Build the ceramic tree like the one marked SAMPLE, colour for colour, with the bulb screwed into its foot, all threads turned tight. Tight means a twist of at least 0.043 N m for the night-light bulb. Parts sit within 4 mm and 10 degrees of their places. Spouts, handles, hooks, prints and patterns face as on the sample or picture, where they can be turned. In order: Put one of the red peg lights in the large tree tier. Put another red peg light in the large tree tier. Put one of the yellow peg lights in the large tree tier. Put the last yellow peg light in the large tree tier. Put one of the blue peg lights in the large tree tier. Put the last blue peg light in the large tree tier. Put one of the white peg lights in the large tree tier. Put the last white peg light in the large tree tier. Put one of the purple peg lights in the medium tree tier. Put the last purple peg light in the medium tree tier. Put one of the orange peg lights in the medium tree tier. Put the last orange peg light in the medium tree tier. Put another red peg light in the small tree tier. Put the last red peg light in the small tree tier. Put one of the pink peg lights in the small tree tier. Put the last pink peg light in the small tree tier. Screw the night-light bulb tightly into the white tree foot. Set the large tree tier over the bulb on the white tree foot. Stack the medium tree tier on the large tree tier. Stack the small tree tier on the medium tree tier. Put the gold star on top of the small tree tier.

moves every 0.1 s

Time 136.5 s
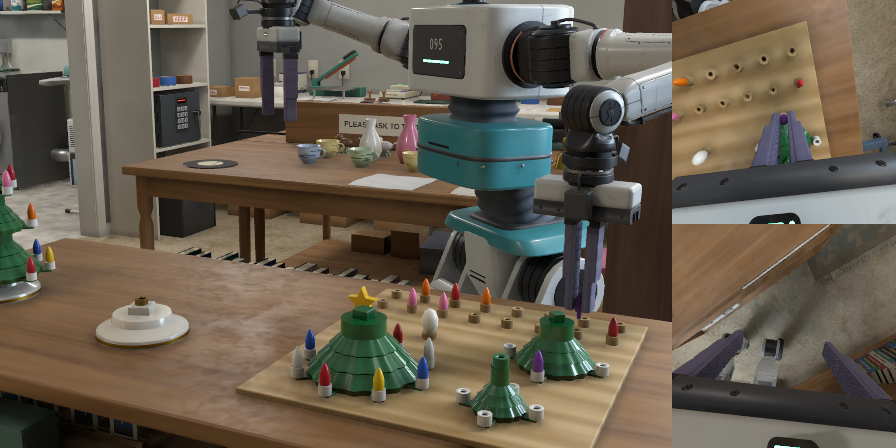C513 R467544683500600500462500593128e474487758 L577593529500600501583500445012e641508563

L492507493
hold
hold
hold
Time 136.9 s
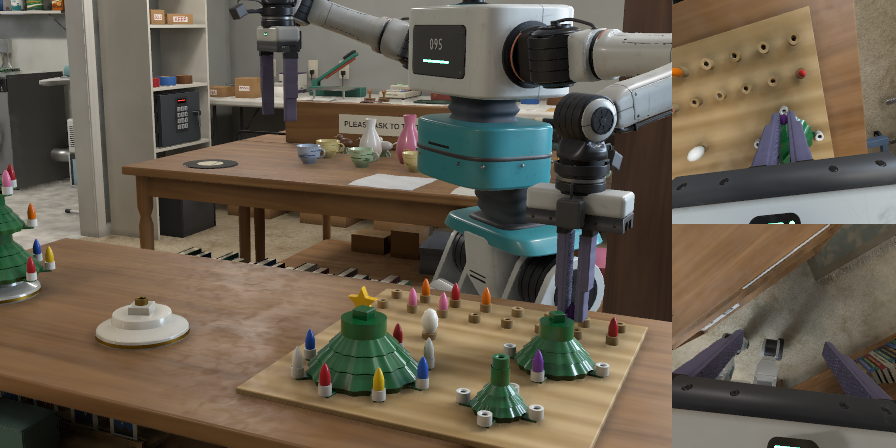C513 R467543683500600500462500593128e474487758 L575595527500600500583500445012e639508562

hold
L500507500
L501514501
L501516501
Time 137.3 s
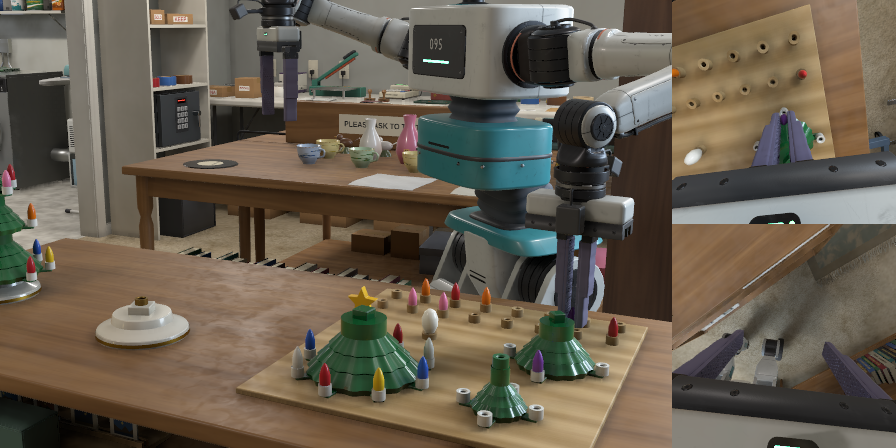C513 R467543683500600500462500593128e474487758 L575598527500600500583500445012e639508561

L500514500
L500509500
L500505500500500500516
hold
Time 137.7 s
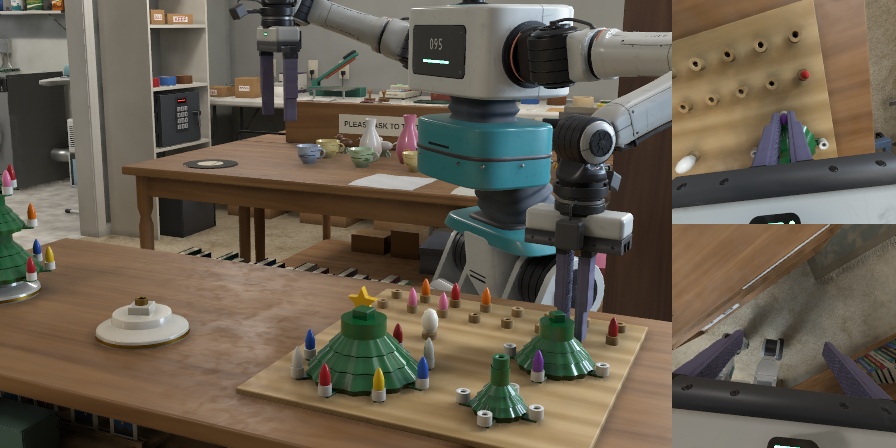C513 R467543683500600500462500593128e474487758 L575602527500600500583500445012e638508560

hold
hold
hold
hold
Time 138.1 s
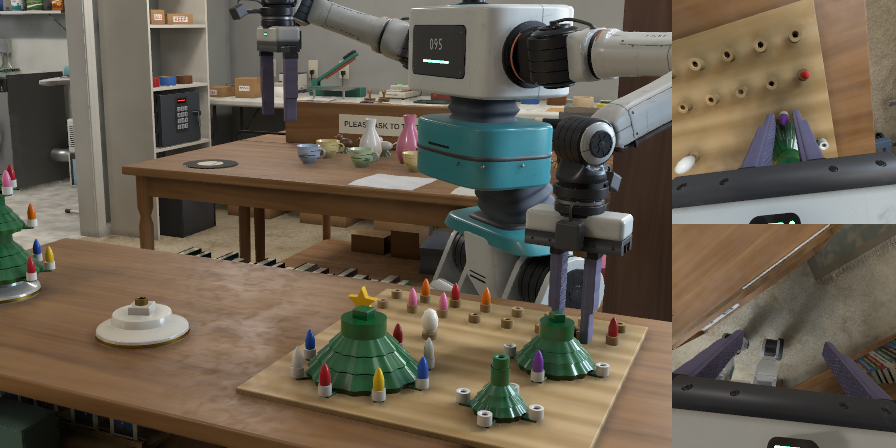C513 R467543683500600500462500593128e474487758 L575602527500600500583500445028e638508560

L500498500
L500489500
L499479502500501500500
L492473510499505500500
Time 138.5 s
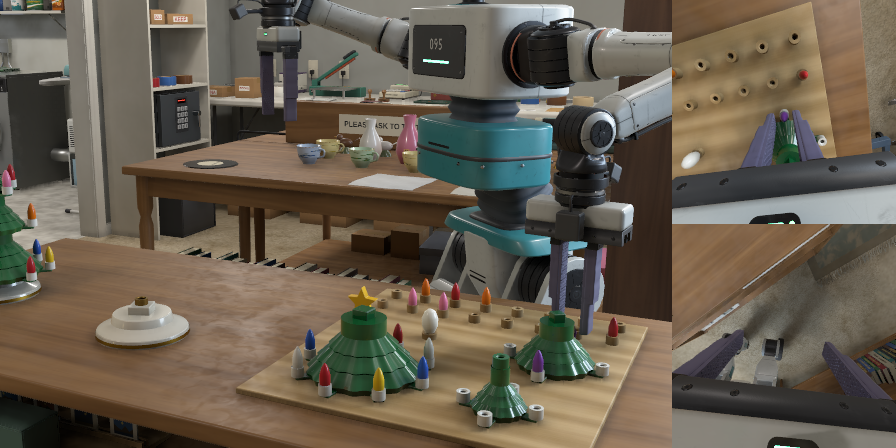C513 R467543683500600500462500593128e474487758 L575597528500600500583500444028e639508561

L483473520500509500500e502502501
L474481530500514500500e495505495
L469490537500518500500
L467497541500519500500
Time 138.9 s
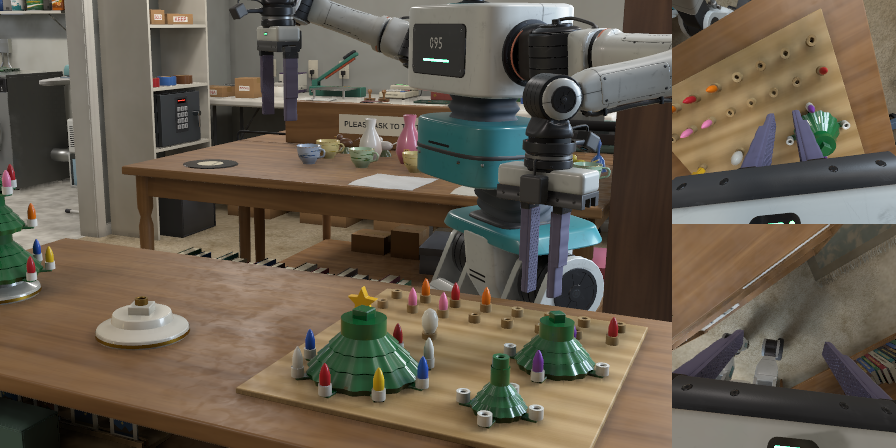C513 R467543683500600500462500593128e474486758 L565589540500600499570500429028e637509560

L467500541501519500500
L467502541501519500500
L467504541501518500500
L467505541501518500500
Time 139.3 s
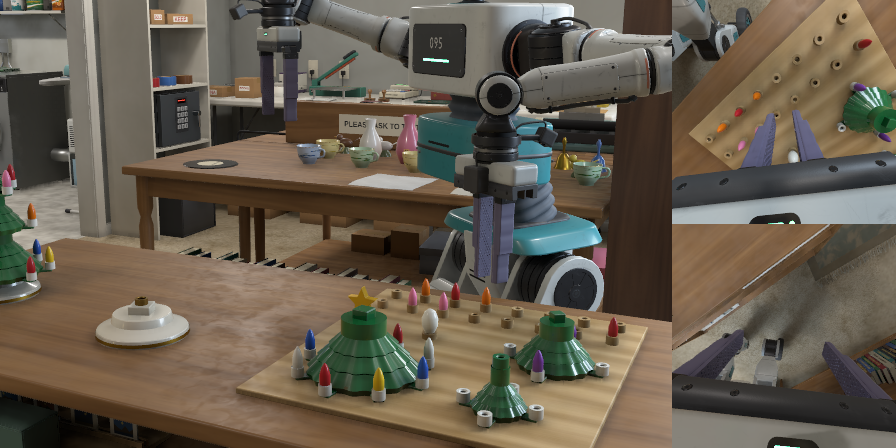C513 R467543683500600500462500593128e474487758 L551589558500600500547500412028e625510552

L467506540500519500500
L467508540500519500500
L468509539501518500500
L475508532501515500500
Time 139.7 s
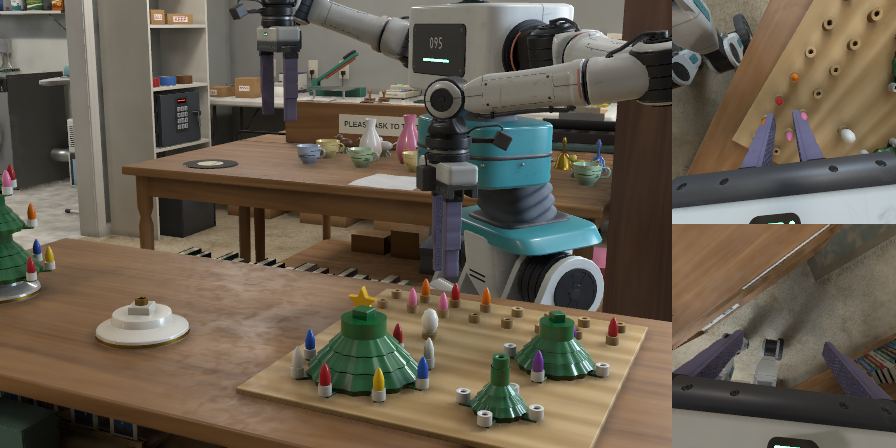C513 R467543683500600500462500593128e474487758 L537593575501600500521499402028e603514544

L482507522500510501500
L491504511500505501500e485500498
hold
hold
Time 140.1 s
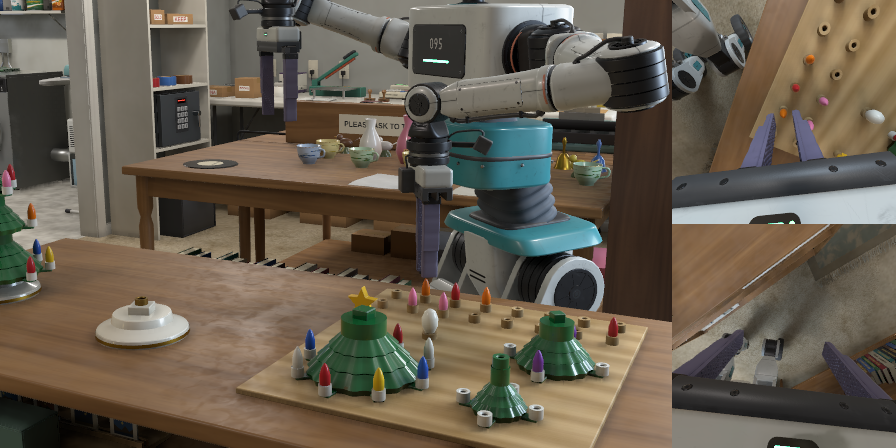C513 R467544683500600500462500593128e474487758 L532595581500600499511499401028e595515543

L500500500
L500501501
L500507501
L500514500
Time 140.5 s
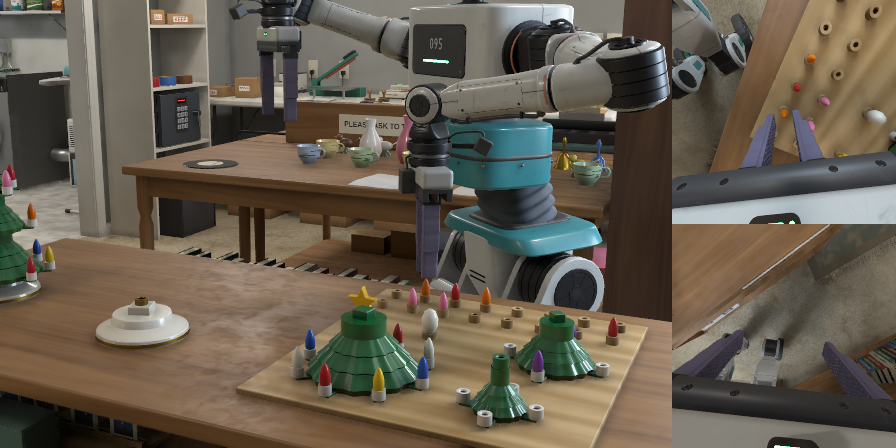C513 R467543683500600500462500593128e474487758 L532596582500600500511500401028e595515543

L500518500
L500517500
L500511500
L500505500
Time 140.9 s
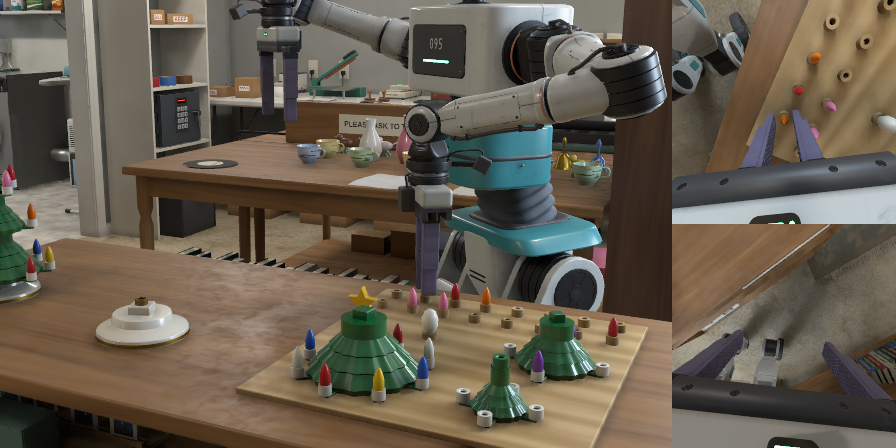C513 R467543683500600500462500593128e474487758 L532602582500600500511500401028e594517543

L500502500
hold
hold
L500500500500500500481
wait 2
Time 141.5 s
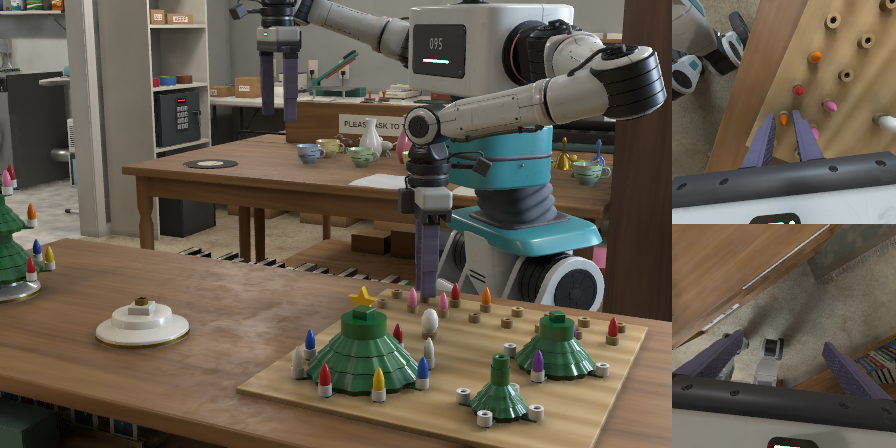C513 R467543683500600500462500593128e474487758 L532603582500600499511499401028e594517543

hold
hold
hold
L500498500
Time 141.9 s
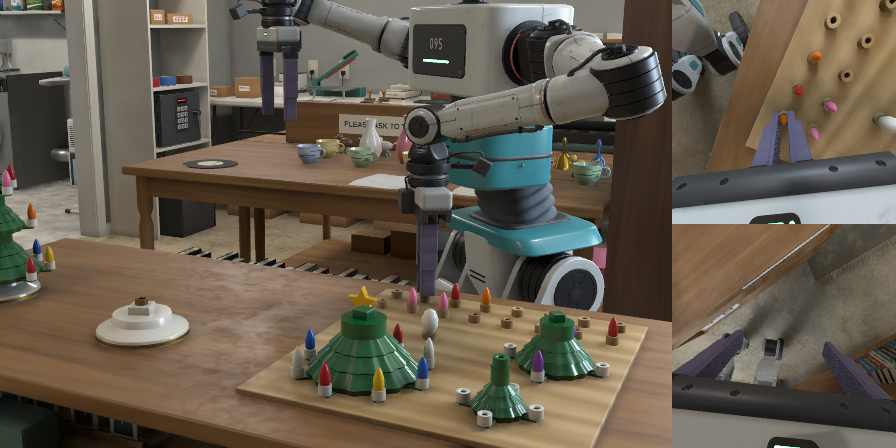C513 R467543683500600500462500593128e474487758 L532603582500600500511500401012e594517543

L500491500500500500496
L501482499
L503475491500503500500
L507473482500507500500
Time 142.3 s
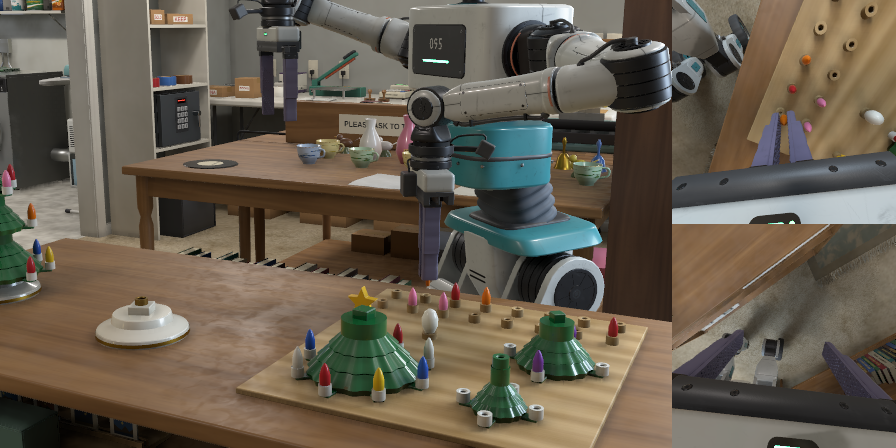C513 R467543683500600500462500593128e474487758 L533594579500600500508500400012e597515543

L512480470501511500500
L516488459500514499500
L517494454500515499500
L517497454500516500500
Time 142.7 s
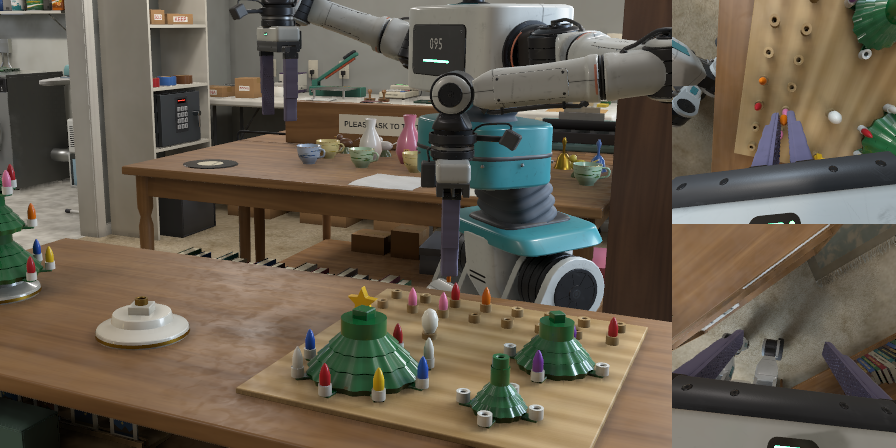C513 R467543683500600500462500593128e474487758 L539589561500600501487501401012e611512546

L518500454499516500500
L518501453499516500500
L517503453499516500500
L517505454499516500500
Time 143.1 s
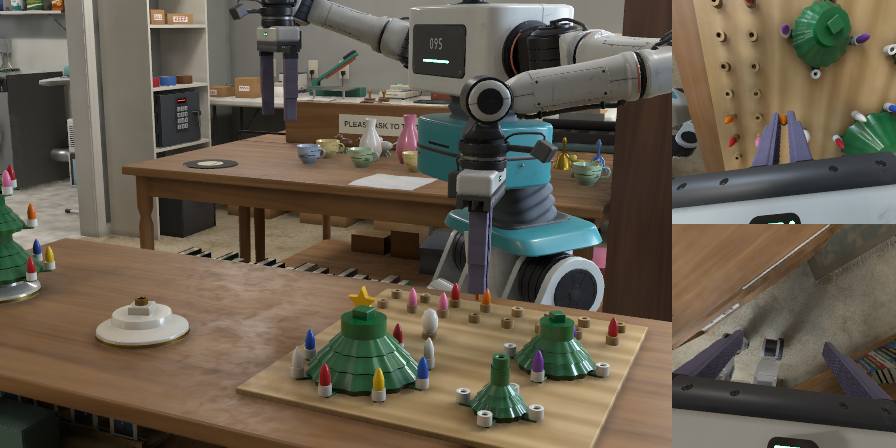C513 R467543683500600500462500593128e474487758 L547590541500600500464500407012e620511549

L518507455499516500500
L517508457500516500500
L513508466500512500500
L508508478499508500500
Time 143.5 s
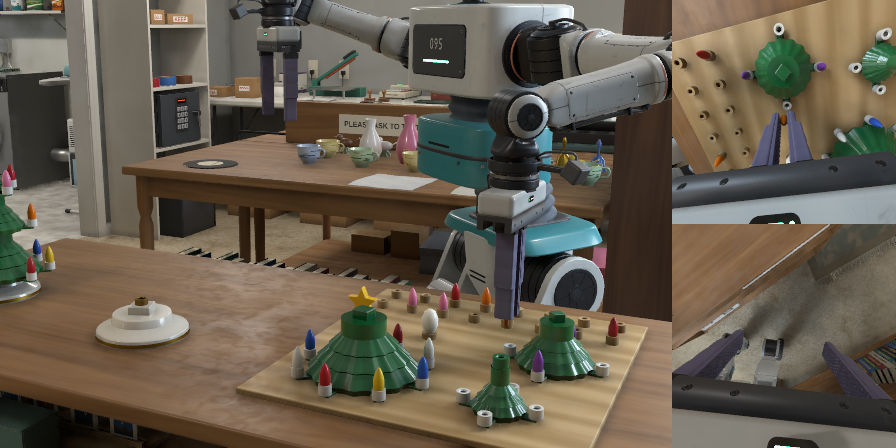C513 R467543683500600500462500593128e474487758 L553594525499600501447500415012e622510550

L504505490
L501502497
hold
hold
L500507501
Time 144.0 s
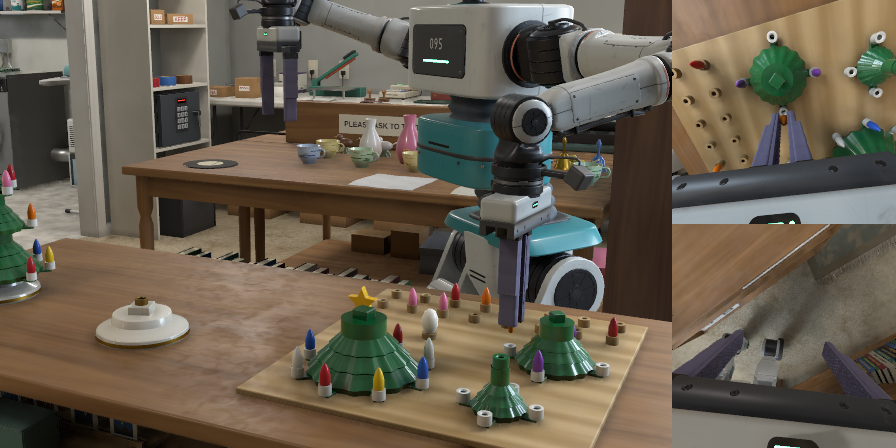C513 R467543683500600500462500593128e474487758 L554595523500600500445500416012e622510550

L499514501
L499516500
L500514499
L501509500
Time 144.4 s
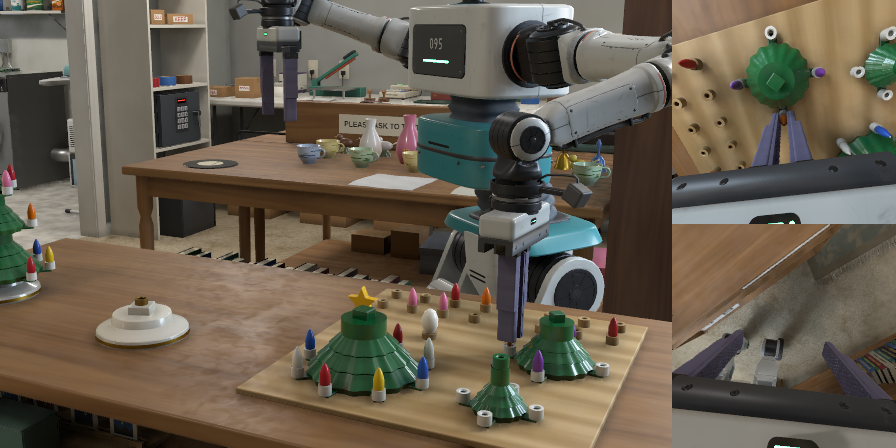C513 R467543683500600500462500593128e474487758 L554601523500600500445500416012e621511550

L500505500500500500516
hold
hold
hold
hold
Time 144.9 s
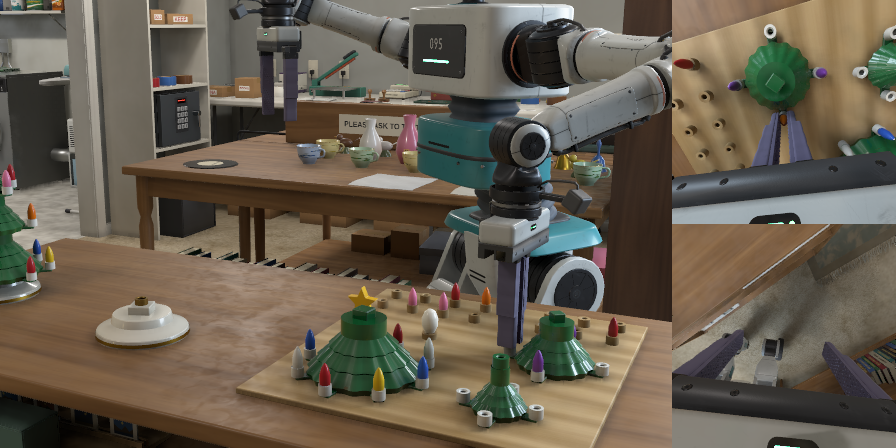C513 R467543683500600500462500593128e474487758 L554602523500600500445500416012e620511549

hold
hold
hold
L500498500
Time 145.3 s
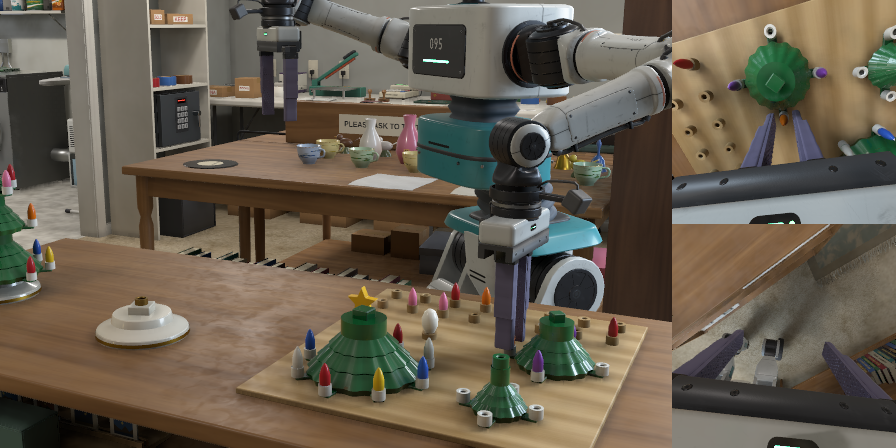C513 R467543683500600500462500593128e474487758 L554602523500600500445500416028e620511549

L500489500
L500479502
Re500499500 L499473513e510501505
L499474526
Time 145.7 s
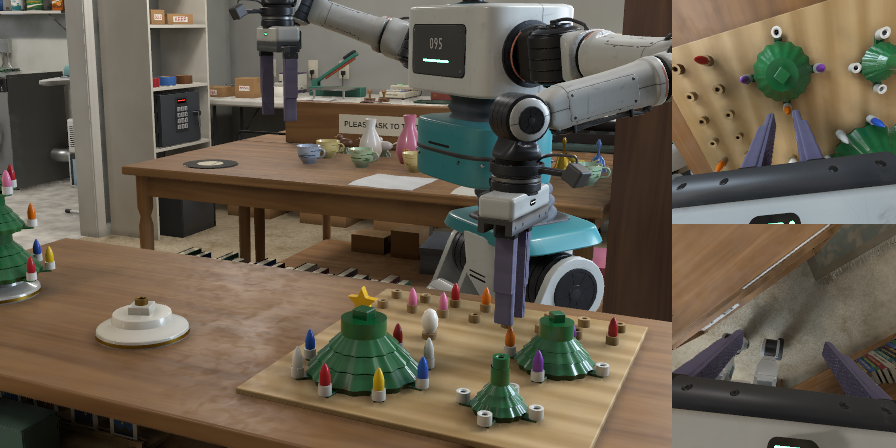C513 R467543683500600500462500593128e474487758 L554593527499600500445499416028e623510551

L500483540
L501493550
L500500553
L500504554
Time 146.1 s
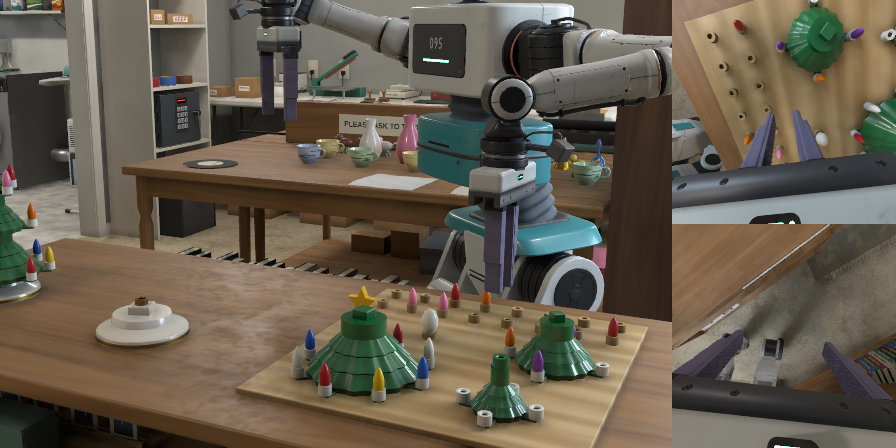C513 R467543683500600500462500593128e474487758 L554590548500600499445499416028e628510553

L500508554
L500509552
L500509541
L500508528
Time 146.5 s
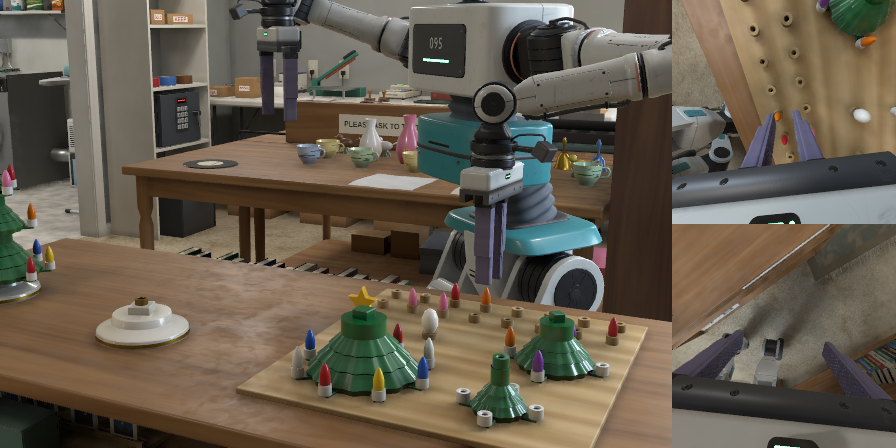C513 R467543683500600500462500593128e474487758 L554594568500600499445499416028e626510552

L500505514
L500502505
hold
hold
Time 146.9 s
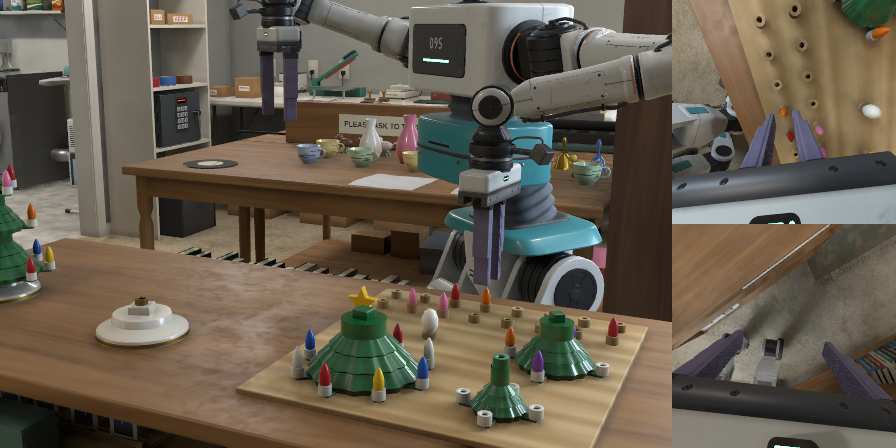C513 R467543683500600500462500593128e474487758 L554595570500600500445500416028e625510552

L500508499
L500515499
L500518499
L500516499
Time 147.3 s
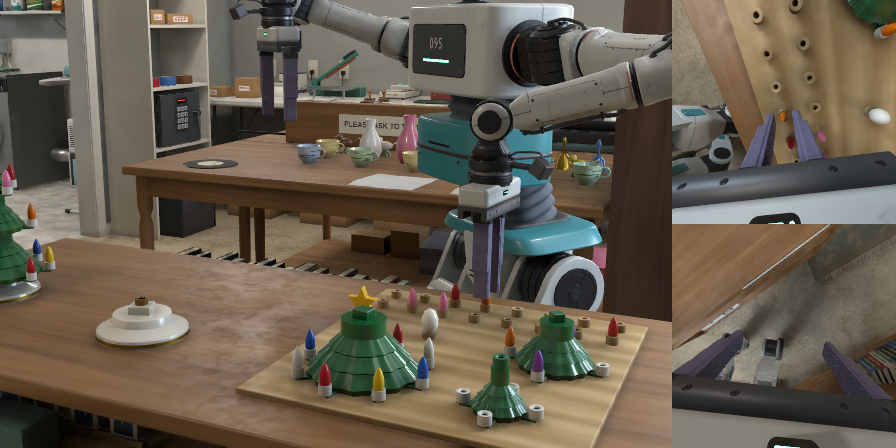C513 R467543683500600500462500593128e474487758 L554601570500600500445500416028e623510551

L500511500
L500505500
L500502500
hold
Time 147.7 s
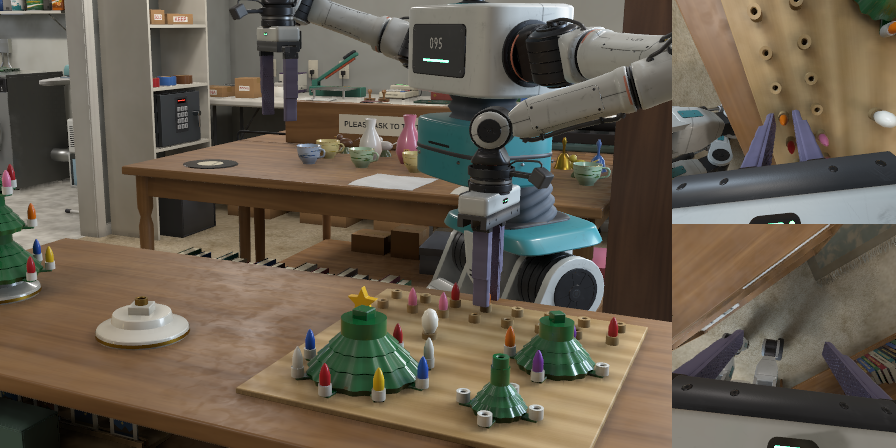C513 R467543683500600500462500593128e474487758 L554603570500600500445500416028e622510550

hold
L500500500500500500481
hold
hold
hold
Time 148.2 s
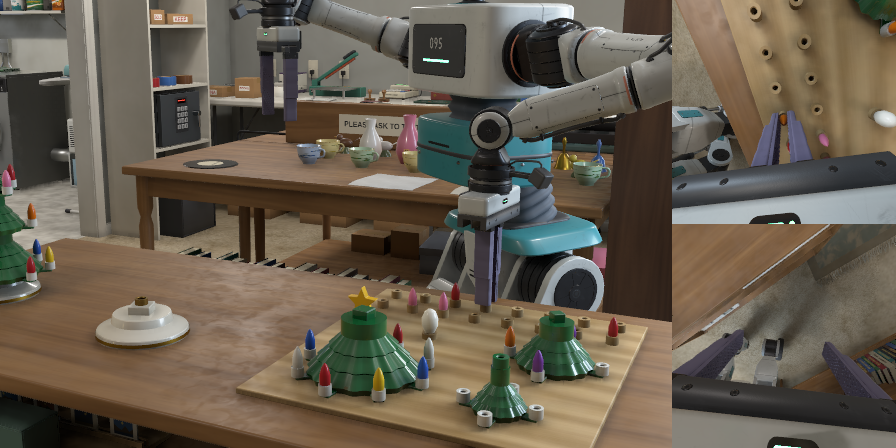C513 R467543683500600500462500593128e474487758 L554603570500600500445500417012e622510550

L500498500
L500489500
L502479498500500500496
L509476489e521498510
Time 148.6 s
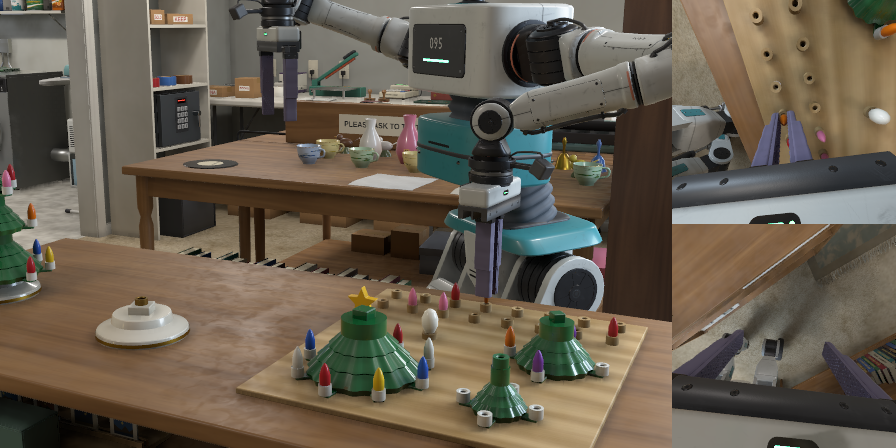C513 R467543683500600500462500593128e474487758 L554598570500600500445500416012e624510551

L518478478e531497518
L525482467e533497522
L529486459e533496524
L529489454e526497521
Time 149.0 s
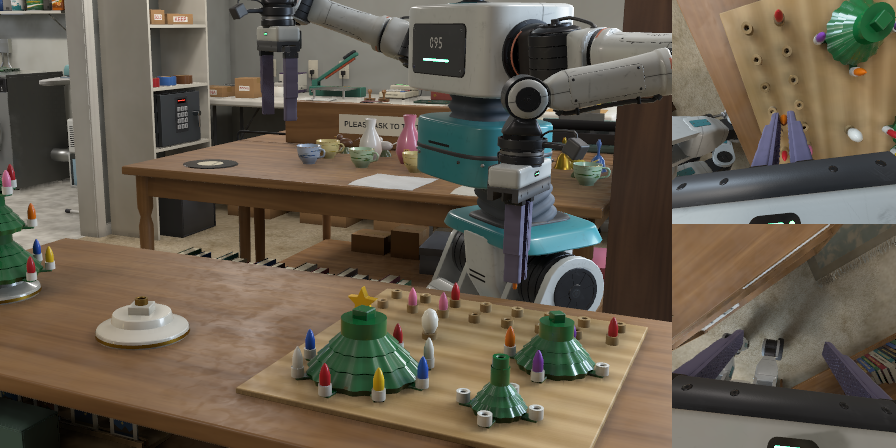C513 R467543683500600500462500593128e474486758 L564590556499600500445500416012e638508560

L527491451e515498514
L523493449e509499508
L521495448e501501501
L517497447
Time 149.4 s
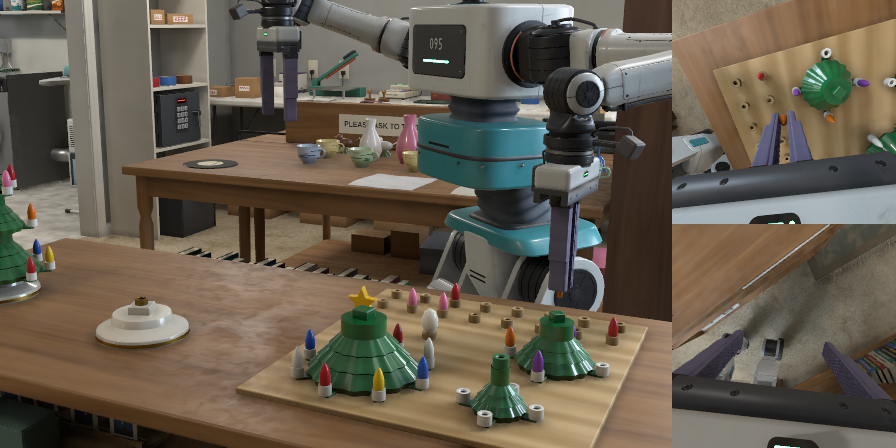C513 R467543683500600500462500593128e474486758 L575587534500600501445500416012e643508565

L513501446
L510507445
L507512448
L504518463
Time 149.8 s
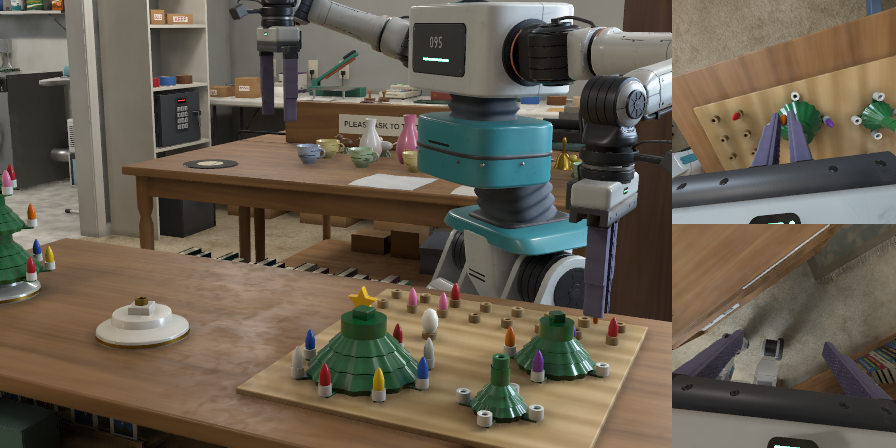C513 R467543683500600500462500593128e474486758 L579589511500600501445501416012e636508559

L501520479e488504491
L499513490e495505496
L499504497
hold
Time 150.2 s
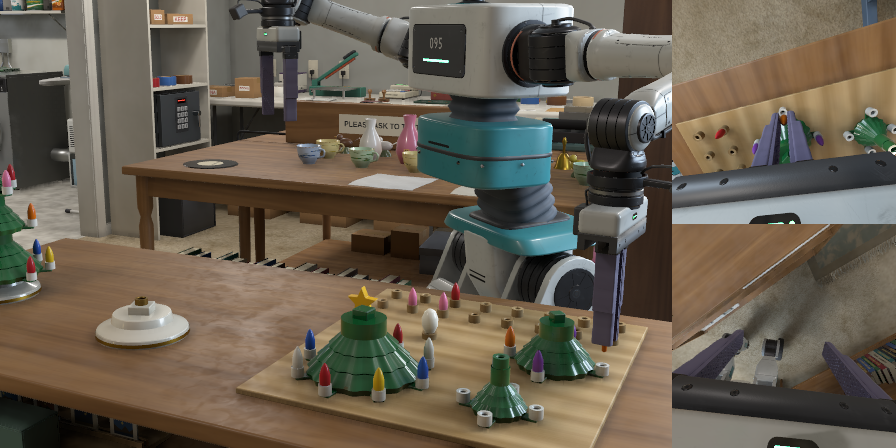C513 R467543683500600500462500593128e474487758 L580595506500600500445500417012e633510556

hold
L500508501
L500515502
L500516502
